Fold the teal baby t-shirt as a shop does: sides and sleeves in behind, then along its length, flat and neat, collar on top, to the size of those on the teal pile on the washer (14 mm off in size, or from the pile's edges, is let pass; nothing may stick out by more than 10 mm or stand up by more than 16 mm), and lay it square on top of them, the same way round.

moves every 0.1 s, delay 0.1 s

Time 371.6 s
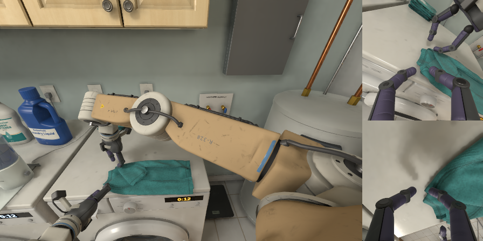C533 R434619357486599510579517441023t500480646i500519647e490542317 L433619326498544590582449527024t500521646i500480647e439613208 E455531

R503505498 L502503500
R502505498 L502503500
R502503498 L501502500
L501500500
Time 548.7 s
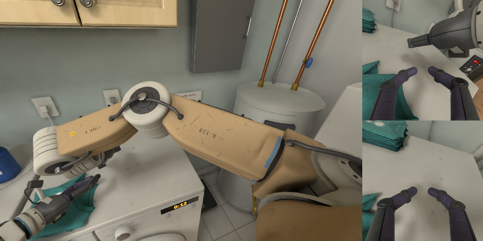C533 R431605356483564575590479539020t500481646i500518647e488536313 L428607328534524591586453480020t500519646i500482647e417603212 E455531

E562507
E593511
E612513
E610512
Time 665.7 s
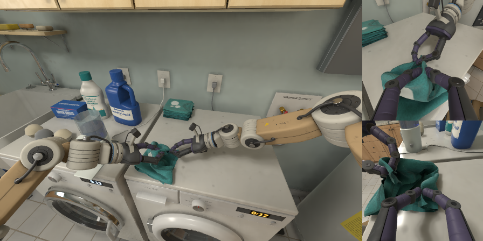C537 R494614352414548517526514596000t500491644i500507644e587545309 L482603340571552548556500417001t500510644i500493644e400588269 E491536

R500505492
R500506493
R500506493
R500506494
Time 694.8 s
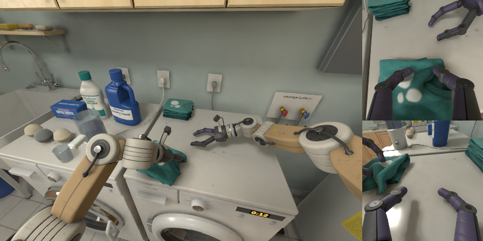C537 R519617373410541516523514596060t500462646i500538646e587563306 L492611347527571565588508454039t500528646i500472647e434593274 E491536

L500508501e491502498
L500505502e494500500
L501503503e496499501
L502502505e498498502
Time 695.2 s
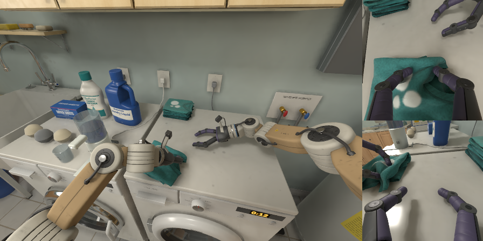C537 R520618373410541515522514597060t500462646i500538646e588563306 L492615348527571565589509454039t500528646i500472647e431594273 E491536

L502502505e499498502
L502502505e500498502
L501501505e501498502
L501500504e501498501
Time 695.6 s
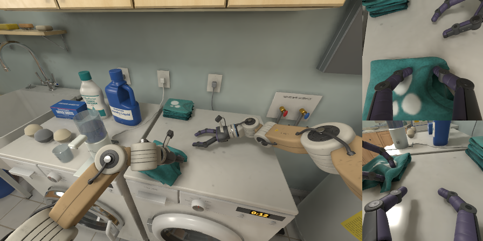C537 R520618372410541515522514597060t500462646i500538646e588563306 L493617351527571565588509454039t500528646i500472647e431594273 E491536

L500500502e500499501
hold
hold
R499497498
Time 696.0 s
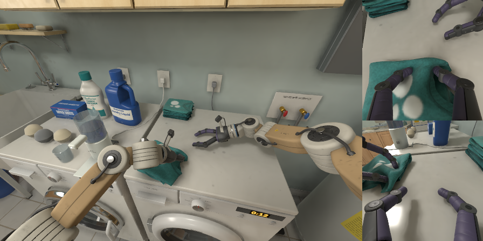C537 R520618372410541515522514597060t500462646i500538646e588563306 L494618352527571565588509454039t500528646i500472647e431594273 E491536

hold
hold
hold
R498498498
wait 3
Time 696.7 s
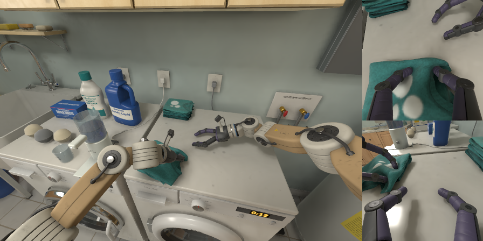C537 R520618373410541515522514597060t500462646i500538646e588563306 L494618352527571565588509454039t500528646i500472647e431594273 E491536

L499493498t500496499i500505499
L498489497t500492498i500512497
L497488496500499499500t500485495i500521493
L495490495499498498500t500481493i500527489
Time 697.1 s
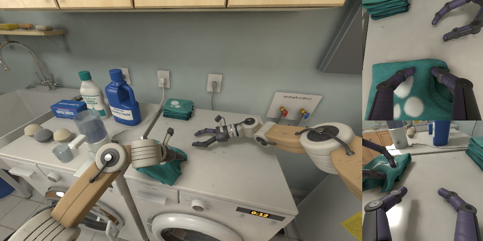C537 R520618373410541515522514597060t500462646i500538646e588563306 L493615352527570566589508454019t500520644i500484644e433594273 E491536

L494490494499498498500t500485495i500520492
L493491493499498497500t500493499i500508498
L493492491498497497500t500498501i500501501
L492493490498497498500t500500501i500499502
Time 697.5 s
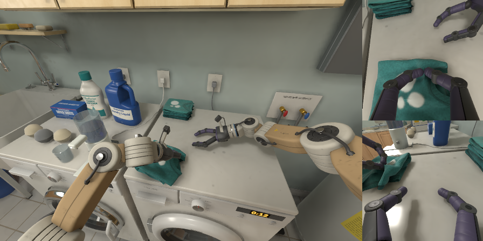C537 R520618373410541515522514597060t500462646i500538646e588563306 L491611349528571565590504457000t500511642i500494641e436597270 E491536

L495495493t500501502i500498503
Lt500502502i500496503e499496504
L498498497499500499500i500496502e496494506
L495497494499499498500t500503501i500495502e502499500
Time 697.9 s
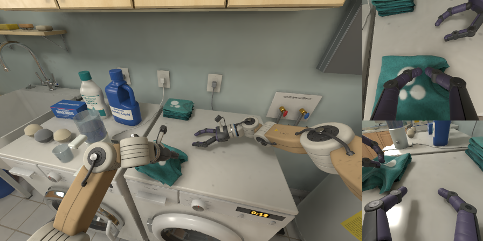C537 R520618373410541515522514597060t500462646i500538646e587563306 L489611348528571564591502459005t500513645i500491644e438597269 E491536

L493497492499498498500t500504501i500493502
Lt500505501i500493502
Le496494507
L497498497t500501501i500498501
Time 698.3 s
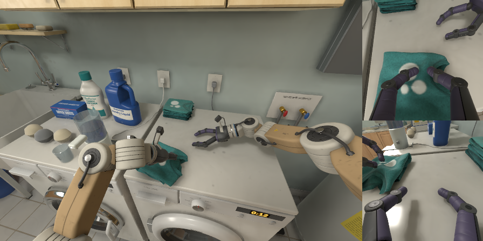C537 R520618373410541515522514597060t500462646i500538646e588563306 L488610346528571564592500460016t500517646i500484646e440598268 E491536

L493499494e499498502
L494499493e500499500
R499497497 L496498495e495496504
Lt500499500i500501500e491493508
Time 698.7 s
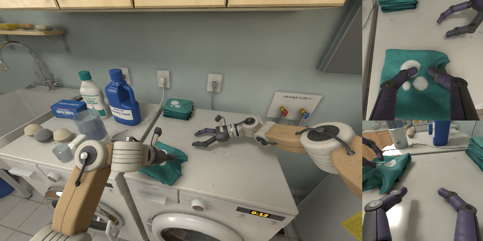C537 R520617373410541515522514597060t500462646i500538646e588563306 L486610345528571564592500460018t500518646i500483647e439598268 E491536

L497499497
L494501494e505504495
L493501493e509506491
Le503503495
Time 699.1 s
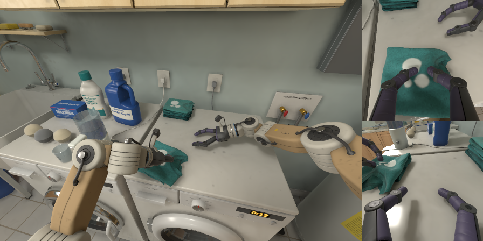C537 R520617373410541515522514597060t500462646i500538646e588563306 L485611343528571564592500460016t500517646i500484647e439597269 E491536

L498498497
hold
hold
L499499498
L499501498499500500500
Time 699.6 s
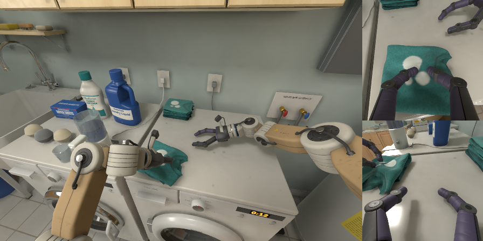C537 R520617373410541515522514597060t500462646i500538646e588563306 L484611343528571564592500460016t500517646i500484647e440599267 E491536

L498503498
L499504498
L498504498
L498504498
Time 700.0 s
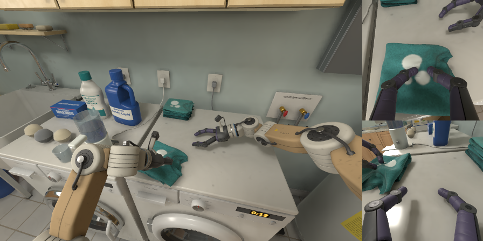C537 R520617373410541515522514597060t500462646i500538646e588563306 L484613343528572564592500460016t500517646i500484647e438599267 E491536

L499504498e491503498
L499504498e493503497
L499504498e493503497
L499504498e492502497
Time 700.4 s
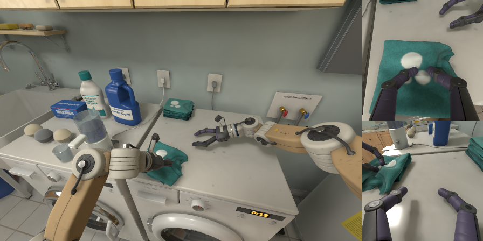C537 R520617373410541515522514597060t500462646i500538646e588563306 L484616343528572563592500460016t500517646i500484647e434601265 E491536

L499504498e493502497
L499502498e494502497
L499502498e496502498
L499502498e496502498
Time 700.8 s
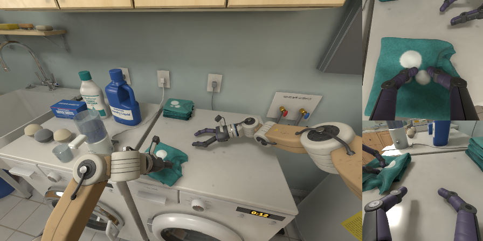C537 R520617373410541515522514597060t500462646i500538646e588563306 L484618343528572563592500460016t500516646i500484647e433602264 E491536

L499502499e497502498
L499501499
Lt500500499i500500499
hold
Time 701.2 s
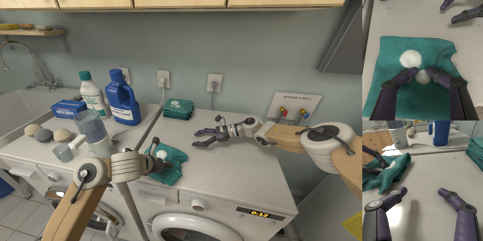C537 R520617373410541515522514597060t500462646i500538646e588563306 L484619343528572564592500460016t500516646i500484647e433603263 E491536

hold
hold
L499494499500501501500t500498500i500504499
L499490499t500494498i500510497e513499500
L499486499t500491497i500515495e519500498
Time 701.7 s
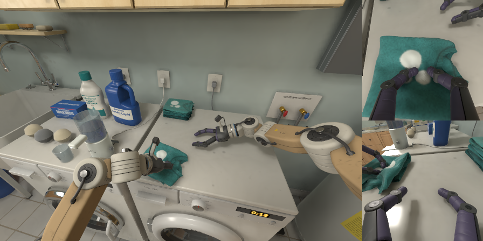C537 R520617373410541515522514597060t500462646i500538646e588563306 L484618343528572563591500459013t500515645i500486646e435603262 E491536

L499488499i500510496e514500500
Lt500498500i500503499e505499501
Lt500500501i500500501
Lt500501501i500498501
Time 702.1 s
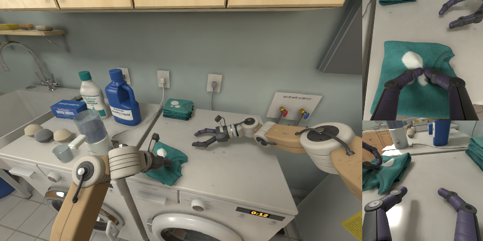C537 R520618373410541515522514597060t500462646i500538646e587563306 L484615343528572563591500459000t500510644i500493643e440603261 E491536

Lt500501501i500498502
hold
Lt500501501i500498501
hold
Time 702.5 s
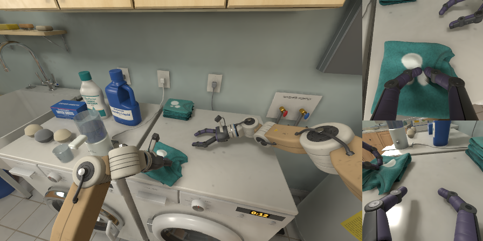C537 R520618373410541515522514597060t500462646i500538646e588563306 L484615343528572563591500459005t500512645i500490645e440603261 E491536

hold
L499497498501500499500t500501500i500498500
Lt500504500i500495501
L499497498t500508500i500491501
L499497498i500491501
hold
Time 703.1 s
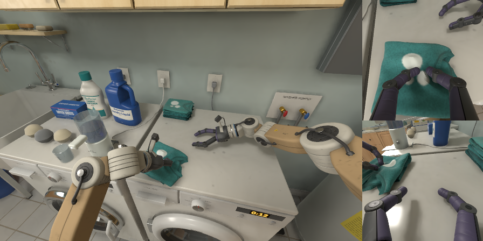C537 R520618373410541515522514597060t500462646i500538646e588563306 L484615343528571564591500460013t500516646i500486646e439604261 E491536

hold
Li500499500
Lt500505501i500496500
hold
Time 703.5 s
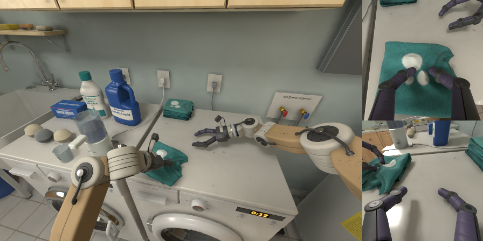C537 R520618373410541515522514597060t500462646i500538646e588563306 L484615343528571564591500459025t500521646i500479647e440604261 E491536

hold
Lt500501500
Lt500501500i500498500
hold
L499499498i500499500
L499501498
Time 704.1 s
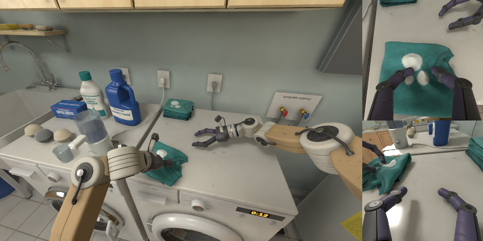C537 R520618373410541515522514597060t500462646i500538646e588563306 L484615343528571564591500459033t500525646i500475647e440604261 E491536

L499502499
L498502499
L499502499
L499502498
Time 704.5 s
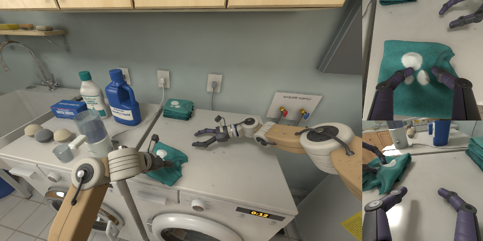C537 R520618373410541515522514597060t500462646i500538646e588563306 L484616343528572564591500460033t500525646i500475647e438604261 E491536

L499502498
L499501499
L499501499
L499502499
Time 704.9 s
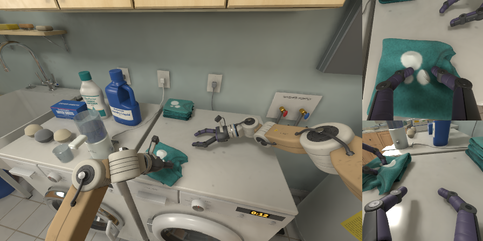C537 R520618373410541515522514597060t500462646i500538646e588563306 L484617343528571564591500460033t500525646i500475647e436604261 E491536

L499502498
hold
L500500499
L499501499
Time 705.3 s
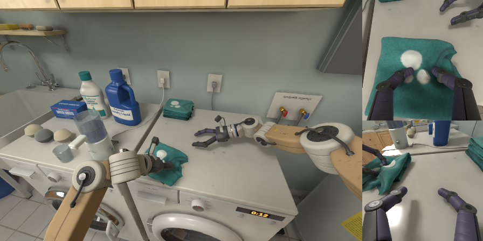C537 R520618373410541515522514597060t500462646i500538646e588563306 L484619343528571564591500460033t500525646i500475647e434604261 E491536

L499501499
L499501498
L499501499t500501499
L499501499
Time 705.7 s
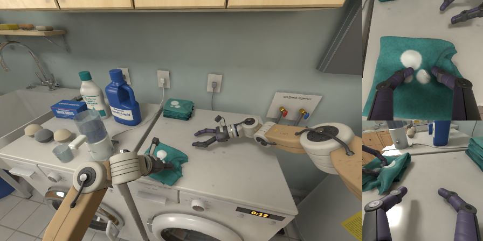C537 R520618373410541515522514597060t500462646i500538646e588563306 L484619343528571564591500460033t500525646i500475647e433605261 E491536

L499498499
hold
hold
hold
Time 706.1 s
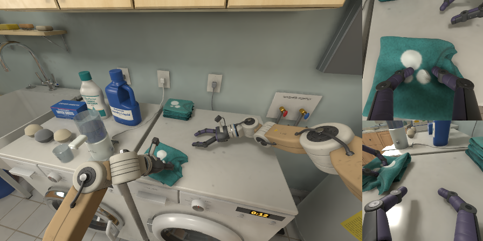C537 R520618373410541515522514597060t500462646i500538646e588563306 L484619343528571564591500459034t500526646i500475647e433605261 E491536

Lt500500501
hold
R500497498t500501500i500499500 Lt500501501i500499500
R505494499498503501500 L499499498
R510491501496506503500 L499500498
R513489501495508504500t500504500i500494500
R513489500495508505500t500501500i500498500
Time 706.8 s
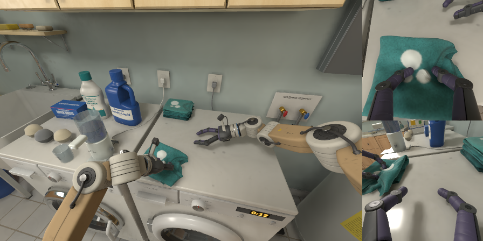C537 R523615374410539519528519594057t500463646i500537646e592561305 L484620343528571564591500460034t500526646i500475647e433605261 E491536

R513489498494508505500t500504500i500494500 Lt500501500
R511490497494508504500t500500501i500501500 L500500499
R509492496495508504500i500501500 L502500499
R508493495495508505500t500499500i500501500 L503500499
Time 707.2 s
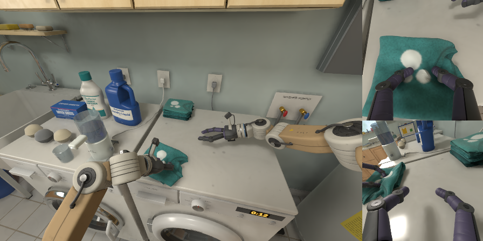C537 R528612374410535526537528589052t500465646i500534646e598558304 L484620343528571564591500460035t500526646i500474647e433605261 E491536

R508494493494509505500 L504499500500499500500
R507494492493509505500t500501499 L504499500
R506494491493510506500t500504499i500495499 L506500500500498500500
R505494490493510506500t500502500i500498500 L506500500
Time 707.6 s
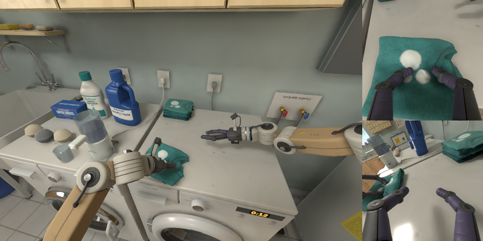C537 R532610371412530536546540579051t500466646i500534646e607555300 L486620343527572564592500461035t500526646i500474647e432604262 E491536

R505494489493510506500t500505499i500493499 L508499500500498500500
R504495488493509505500t500501501i500500501 L509499500500498499500
R503495487493510505500t500503500i500496500 L510499500500498499500
R502495486493510505500t500499501i500500501 L510500501500498500500
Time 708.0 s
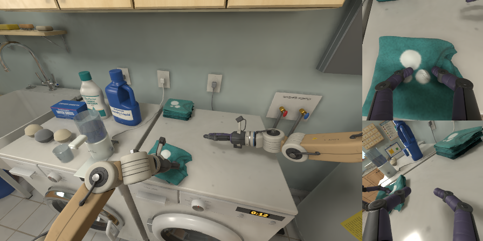C537 R534609368415528545553550569045t500469646i500530646e612553296 L489620344526572565593500463035t500526646i500474647e432603264 E491536

R501495484493510506500i500501500 L512499501500498500500i500501500
R501496483493510506500t500500501i500501500e514506487 L512499501
R500497481493510506500t500501500 L513499500500498500500e506495505
R499496481494509505500 L515500500t500502500e507496505
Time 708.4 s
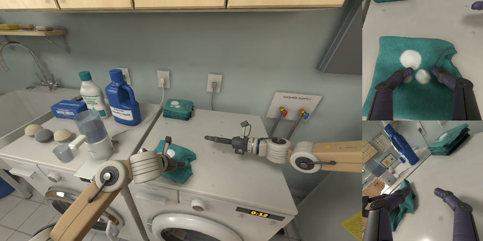C537 R534607361421526556558562553044t500469647i500530646e620554290 L495620345523572566594500466035t500526646i500474647e434600267 E491536

R497496479493510505500t500501499i500499500 L516500501500498500500e508494507
R497497478493510506500i500499500 L516499502i500501500
R496497477493510506500t500504499i500494499 L517499502500498499500
R495498477494509506500t500501500i500498500 L518499501
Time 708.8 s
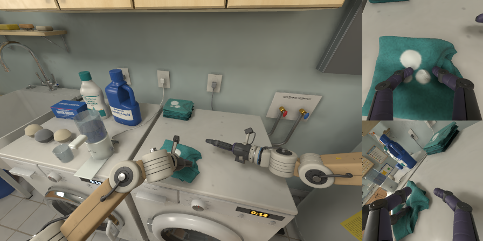C537 R534607354427526563559571539042t500470646i500529646e623554287 L501620345522572566595500468036t500527646i500474647e436598269 E491536

R496498484496506504500t500504500i500493499 L512499500501499500500
Rt500499501i500501501 Li500501500
Lt500500501
hold
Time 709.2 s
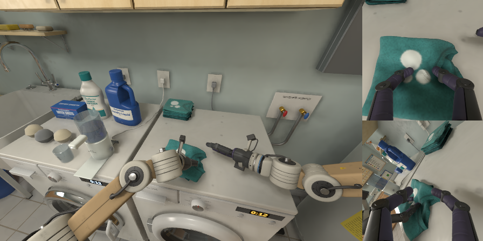C537 R533606349430526567558575531036t500473646i500525646e624556285 L505619346521571567595500470035t500527646i500475647e438596271 E491536

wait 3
R500499499
hold
hold
R499499499
hold
Lt500500499 B499498500
B496491501
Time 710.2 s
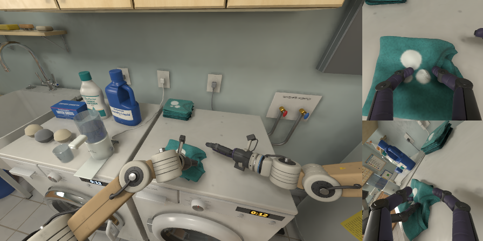C537 R533607349430526567558575532039t500471646i500527647e624557285 L505619346521571567595500470035t500526646i500475647e438596271 E491536

B491481503
B486471505
B482463506
Lt500501501 B479457506
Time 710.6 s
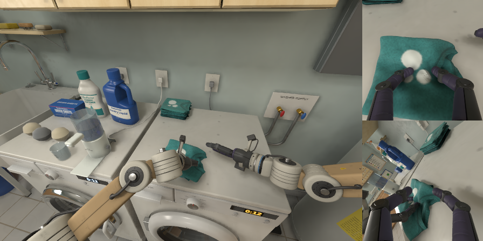C537 R533607349430526567558575532039t500471646i500527647e627556284 L505619346521571567595500470034t500526645i500475647e441596270 E491536

B477452507
B477450507
B477451507
B479455507
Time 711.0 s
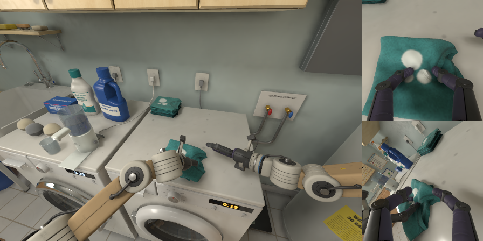C537 R533607349430526567558575532039t500471646i500527647e627557284 L505620346521571567595500470034t500526646i500475647e441596270 E491536

B482462506
B486470504
B491480503
hold
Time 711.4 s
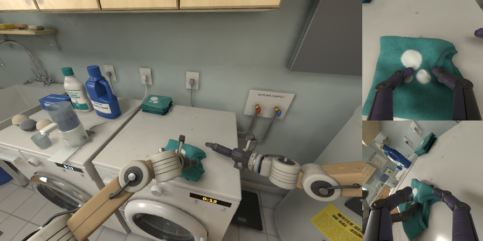C537 R532607349430526567558575532039t500471646i500527647e623557285 L504619346521571567595500470034t500526646i500475647e438596271 E491536

B499498500
B499499500
B499498500
Li500499501 B499498500
